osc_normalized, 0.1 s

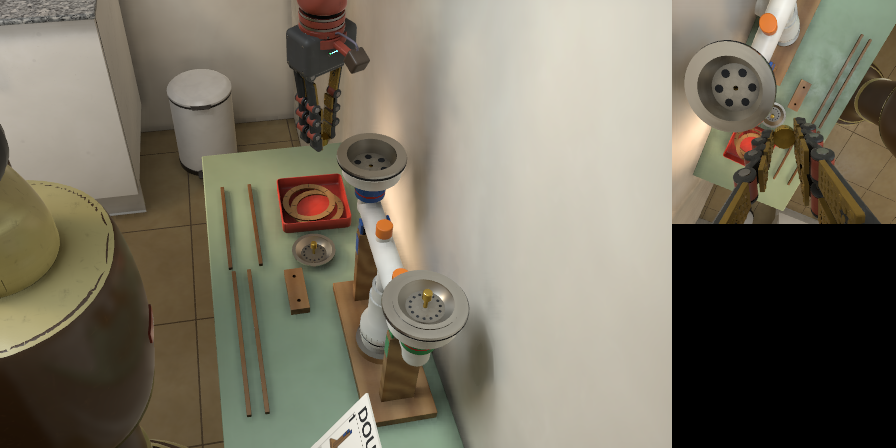R 499 150 372, 0 0 -100, -88 -48 0, 22. Camera 351 -675 1011, 15 69 -71, 98 -19 2

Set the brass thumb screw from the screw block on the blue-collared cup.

[0.122, -0.024, 0.024, -0.012, -0.007, 0.073, 0.81]
